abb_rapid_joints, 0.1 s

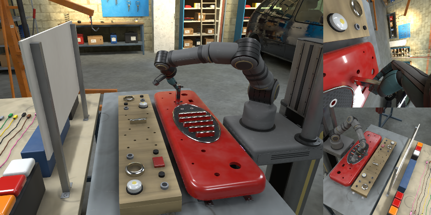R joints -44 47 -77 97 -3 74 48, 379 -186 998, -54 -2 -84, 4 -100 0, 3, tips 12 27 104, 13 48 105, 6 38 54. Torso joints 520. Base. Camera 623 846 1374, -15 -90 -41, -99 16 0
MoveAbsJ [-44.1,46.7,-77.3,97.1,-2.7,74.0,47.6], vmax, fine, tool0;
g_MoveTo 3.5;
Set_thumb [11.8,26.6,104.4];
Set_index [13.4,47.7,105.1];
Set_middle [5.5,37.7,53.9];
Set_torso [520.2];
Set_base [0.0,0.0,0.0];

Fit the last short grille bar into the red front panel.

MoveAbsJ [-44.5,46.3,-77.6,97.6,-2.8,73.7,47.4], vmax, fine, tool0;
g_MoveTo 0.0;
Set_thumb [13.7,40.7,100.4];
Set_index [15.3,34.7,100.5];
Set_middle [5.5,37.5,53.4];
